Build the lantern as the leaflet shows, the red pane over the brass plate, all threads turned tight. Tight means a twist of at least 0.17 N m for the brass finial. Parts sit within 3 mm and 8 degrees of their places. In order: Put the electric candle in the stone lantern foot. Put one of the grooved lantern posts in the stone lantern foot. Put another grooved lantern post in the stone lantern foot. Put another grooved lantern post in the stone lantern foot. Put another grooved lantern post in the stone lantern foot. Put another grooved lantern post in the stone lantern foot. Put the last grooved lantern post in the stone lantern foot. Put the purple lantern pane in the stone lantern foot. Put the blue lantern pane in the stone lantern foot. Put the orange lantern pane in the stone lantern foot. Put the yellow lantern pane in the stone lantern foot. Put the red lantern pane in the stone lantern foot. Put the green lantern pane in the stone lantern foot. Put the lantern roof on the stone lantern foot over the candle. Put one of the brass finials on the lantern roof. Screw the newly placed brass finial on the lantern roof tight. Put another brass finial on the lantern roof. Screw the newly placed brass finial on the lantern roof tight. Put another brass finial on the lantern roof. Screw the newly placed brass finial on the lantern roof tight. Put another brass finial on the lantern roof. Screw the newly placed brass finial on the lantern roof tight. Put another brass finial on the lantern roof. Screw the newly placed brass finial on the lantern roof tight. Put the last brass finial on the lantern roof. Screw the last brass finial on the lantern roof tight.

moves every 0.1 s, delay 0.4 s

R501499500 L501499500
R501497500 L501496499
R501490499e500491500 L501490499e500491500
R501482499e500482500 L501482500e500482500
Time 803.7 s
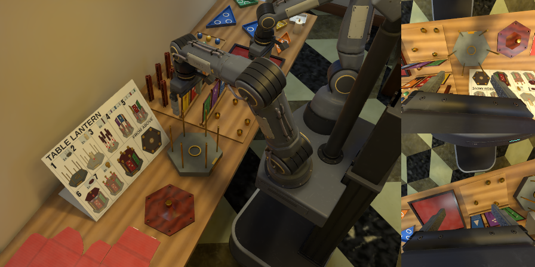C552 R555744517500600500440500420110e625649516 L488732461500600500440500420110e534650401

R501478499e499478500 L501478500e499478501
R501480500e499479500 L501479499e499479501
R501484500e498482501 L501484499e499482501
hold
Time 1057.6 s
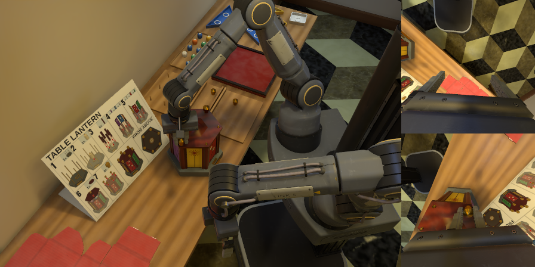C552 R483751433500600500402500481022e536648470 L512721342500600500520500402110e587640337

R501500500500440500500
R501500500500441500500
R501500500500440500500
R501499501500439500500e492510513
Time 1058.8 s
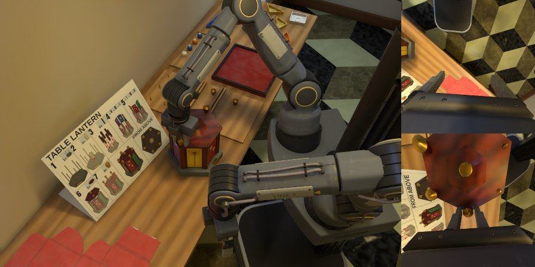C552 R483751433500600500589500455029e529657486 L512721342500600500520500402110e587640337

R501499500500441500500
R501499500500441500500e493514511
R501499500500441500500
R501500500500448500500
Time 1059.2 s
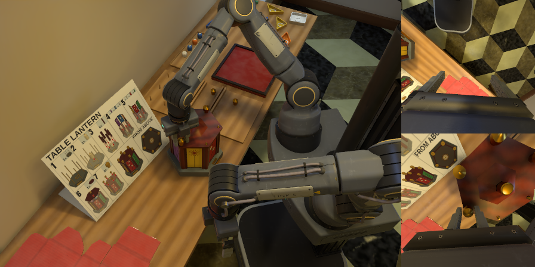C552 R483751433500600500591500541029e526661491 L512721342500600500520500402110e587640337

R501500500500456500470
R501500500500469500500
R501499500500485500500
R501499500500515500500
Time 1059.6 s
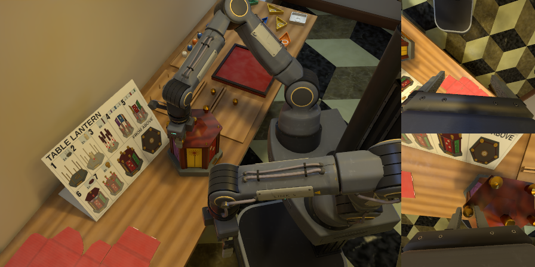C552 R483751433500600500516500599029e524667495 L512722342500600500520500402110e587640337

R501499500500544500500e504492495
R501499500500558500500
R501499500500561501500
R501499500500561501500
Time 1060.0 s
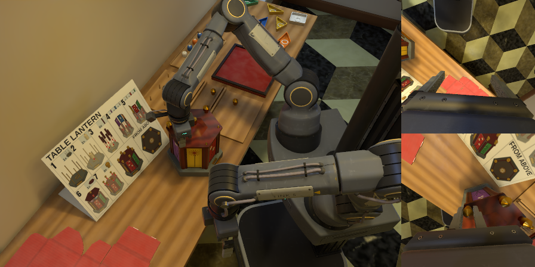C552 R483751433500600500469500595023e522669497 L512721342500600500520500402110e587640337

R501499500500561500500e505489491
R501499500500561500500
R501499500500560500500
R501499500500561500500
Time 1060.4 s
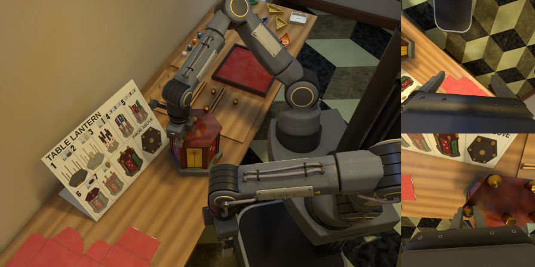C552 R483751433500600500542500591023e525665494 L512721342500600500520500402110e587640337

R501499500500561500500
R501499500500561500500e504492490
R501499500500559500500
R501499500500560500500
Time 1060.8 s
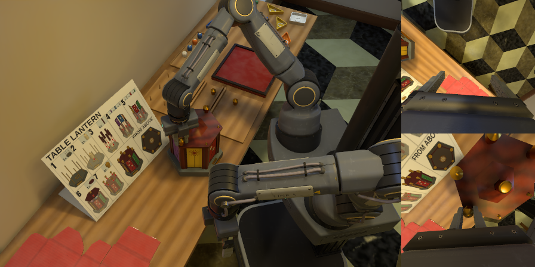C552 R483751434500600500597500525023e527659489 L512721342500600500520500402110e587640337

R501499500500560500500
R501499500500560500500
R501499500500561500500
R501499500500560500500e504496489
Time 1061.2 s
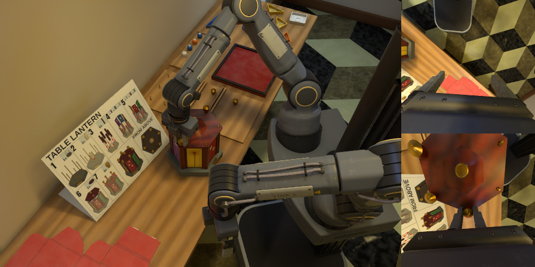C552 R483752434500600500580500440023e530655485 L512721342500600500520500402110e587640337

R501499500500560500500
R501499500500561500500
R501499500500561500500
R501499500500559500500
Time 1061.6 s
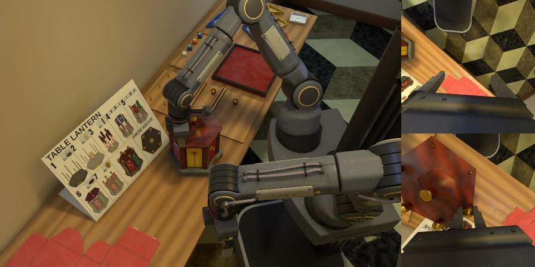C552 R483752433500600500515500401023e532652479 L512722342500600500520500402110e587640337

R501499500500555500500
R501499500500536500500
hold
hold
